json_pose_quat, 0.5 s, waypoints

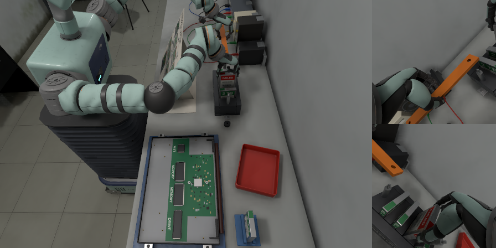R 618 14 129, -4 0 -100, 100 1 -4, 45, tips 13 0 105, 13 78 106, 5 37 57. L 613 235 156, 0 -1 -100, -100 -2 0, 17, tips 13 -23 104, 19 -54 105, 5 -53 106. Base. Camera 532 -664 743, -10 58 -81, 99 4 -9
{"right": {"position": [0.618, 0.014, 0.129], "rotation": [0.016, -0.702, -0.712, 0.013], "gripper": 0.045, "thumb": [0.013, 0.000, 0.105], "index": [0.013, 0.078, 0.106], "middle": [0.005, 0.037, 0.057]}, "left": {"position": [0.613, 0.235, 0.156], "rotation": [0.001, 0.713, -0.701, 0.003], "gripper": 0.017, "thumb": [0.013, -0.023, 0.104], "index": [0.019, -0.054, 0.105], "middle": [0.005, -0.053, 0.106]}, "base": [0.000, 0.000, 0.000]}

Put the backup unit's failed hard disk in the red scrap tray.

{"right": {"position": [0.637, -0.049, 0.211], "rotation": [0.033, -0.721, -0.692, -0.001], "gripper": 0.030, "thumb": [0.013, 0.012, 0.106], "index": [0.014, 0.063, 0.107], "middle": [0.005, 0.037, 0.054]}, "left": {"position": [0.612, 0.235, 0.156], "rotation": [0.001, 0.713, -0.701, 0.002], "gripper": 0.002, "thumb": [0.013, -0.036, 0.101], "index": [0.019, -0.049, 0.103], "middle": [0.005, -0.047, 0.103]}}
